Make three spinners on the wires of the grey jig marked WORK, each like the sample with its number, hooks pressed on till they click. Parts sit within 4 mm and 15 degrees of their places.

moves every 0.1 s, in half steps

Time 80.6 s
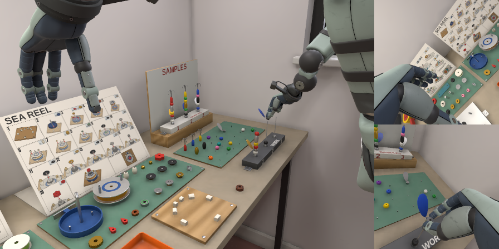C521 R576591501458591503508500600002t514530605i513550606m506537555r492535550e635498483 L464523337500600501582500442080t513510603i518411604m503411605r489410602e545484335

R502502498
R502506498
R502508498
R502508498
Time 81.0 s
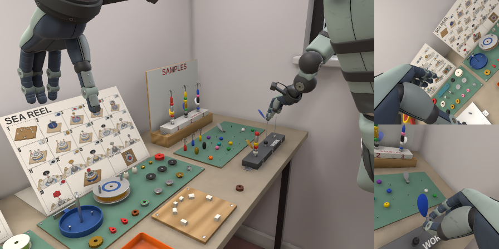C521 R576592501458591503508500600002t514530605i513550606m505537556r492535550e634499483 L464523337500600501582500442080t513510603i518411604m503411605r489410602e545484335

R502508500
R502510500
R502512500
R502518500
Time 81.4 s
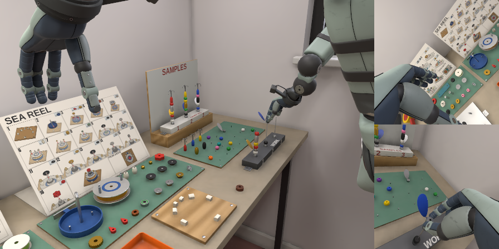C521 R576595501458591503508500600002t514530605i513550606m505537556r492535550e632500484 L464523337500600501582500442080t513510603i518411604m503411605r489410602e545484335

R502526500
R502534500
R502544500
R502550500
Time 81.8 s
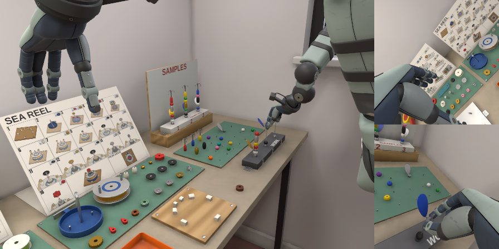C521 R576602501458591503508500600002t514530605i513550606m505537556r492535550e626504486 L464523337500600501582500442080t513510603i518411604m503411605r489410602e545484335

R502550500
R504544500
R504534500
R502522498
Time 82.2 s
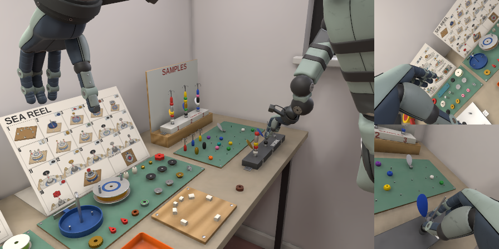C521 R576612501458591503508500600002t514529605i513550606m505537556r492535550e620511489 L464523337500600501582500442080t513510603i518411604m503411605r489410602e545484335

R502510500
R502502500
hold
hold
R502500500t500502499i500498499
